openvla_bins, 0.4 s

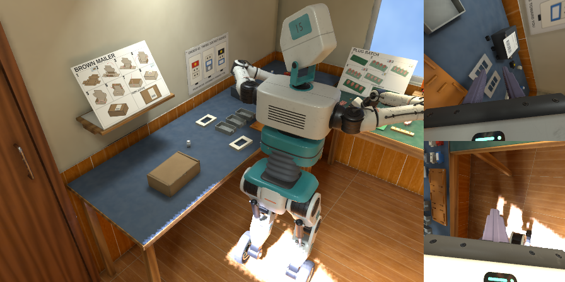R 730 -89 1871, -28 50 82, 67 71 -21, 0. L 353 -310 2205, -33 6 94, -23 -97 -1, 41. Base. Camera 1167, -4 -81 -58

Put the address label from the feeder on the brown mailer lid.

128 128 128 128 128 128 0 98 101 169 148 96 106 82 128 128 128
